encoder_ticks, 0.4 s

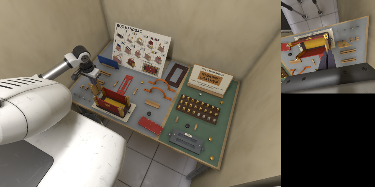R joints -101 96 76 125 76 98 154, 540 234 217, -1 0 -100, 0 100 0, 3. Torso joints 673. Base. Camera 142 -304 1007, 47 27 -84, 44 -89 -4
899,3144,2908,3469,2917,3168,3805,3,673,0,0,2048

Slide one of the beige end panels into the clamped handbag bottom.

898,3128,2936,3479,2946,3153,3803,0,673,0,0,2048
